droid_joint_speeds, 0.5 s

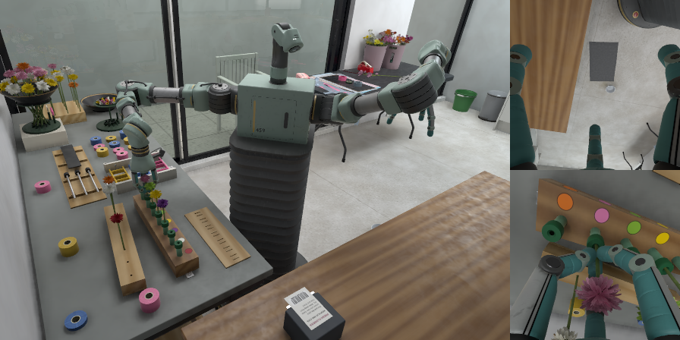R joints 81 88 -91 127 114 -99 34, 317 -429 136, 0 0 -100, 82 58 0, 1, tips 0 -7 147, 9 6 147, -7 4 147. L joints 119 28 46 124 11 120 64, 47 503 406, 0 0 -100, 0 -100 0, 142, tips 0 82 147, 71 -41 147, -71 -41 147. Torso joints 394. Base. Camera 1271 154 858, -85 -15 -51, -20 98 4

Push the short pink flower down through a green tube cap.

[0.00, 0.00, 0.00, 0.00, 0.00, 0.00, 0.00, 0.73, 0.000, -0.046, 0.000, 0.036, 0.020, 0.000, -0.037, 0.021, -0.001, 0.00, 0.00, 0.00, 0.00, 0.00, 0.00, 0.00, 0.00, 0.000, 0.000, 0.000, 0.000, 0.000, 0.000, 0.000, 0.000, 0.000, 0.000, 0.000, 0.000, 0.000]
